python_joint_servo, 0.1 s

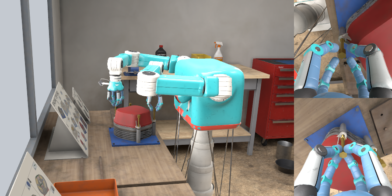R joints 91 38 -72 91 96 -91 -124, 467 -89 991, -1 2 -100, -96 -27 1, 8, tips 0 -10 123, 11 0 122, 0 11 123, -10 0 123. L joints 93 18 -69 114 -87 93 152, 271 -28 981, 1 -1 -100, 78 62 0, 25, tips 0 19 123, 19 0 123, 0 -20 123, -19 0 123. Torso joints 428. Base. Camera 600 1528 1469, -18 -95 -26, -98 17 3
right.servo_j([1.584, 0.669, -1.251, 1.589, 1.680, -1.591, -2.170])
right.gripper.move(0.008)
right.move_thumb(0.000, -0.010, 0.123)
right.move_index(0.011, 0.000, 0.122)
right.move_middle(0.000, 0.011, 0.123)
right.move_ring(-0.010, 0.000, 0.123)
left.servo_j([1.631, 0.320, -1.196, 1.988, -1.517, 1.622, 2.657])
left.gripper.move(0.025)
left.move_thumb(0.000, 0.019, 0.123)
left.move_index(0.019, 0.000, 0.123)
left.move_middle(0.000, -0.020, 0.123)
left.move_ring(-0.019, 0.000, 0.123)
torso.move(0.428)
base.move(0.000, 0.000, 0.000)

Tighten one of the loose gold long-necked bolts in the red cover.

right.servo_j([1.576, 0.665, -1.256, 1.586, 1.670, -1.584, -2.173])
right.gripper.move(0.000)
right.move_thumb(0.000, 0.006, 0.113)
right.move_index(-0.011, 0.001, 0.107)
right.move_middle(-0.001, -0.013, 0.108)
right.move_ring(0.013, 0.001, 0.108)
left.move_middle(0.000, -0.020, 0.124)
left.move_ring(-0.020, 0.000, 0.123)
